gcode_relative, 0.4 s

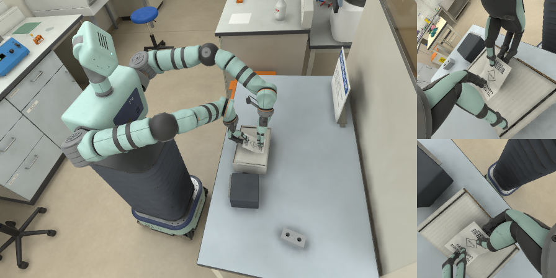R 558 103 895, 77 6 -64, -64 -6 -77, 4, tips 13 29 104, 18 46 105, 4 46 106. L 620 153 889, -2 23 -97, -7 97 23, 81, tips 13 8 104, 18 -87 105, 3 -87 106. Base. Camera 735 -526 1762, -31 55 -78, 94 31 -16

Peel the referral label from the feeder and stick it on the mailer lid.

T1 G91 G1 X0.0 Y0.0 Z0.0 A0.0 B0.0 C0.0 S25.5
T1 M100 (thumb) -0.1 -3.0 0.0
T1 M100 (index) -0.5 8.5 -0.1
T1 M100 (middle) -1.0 10.2 -0.8
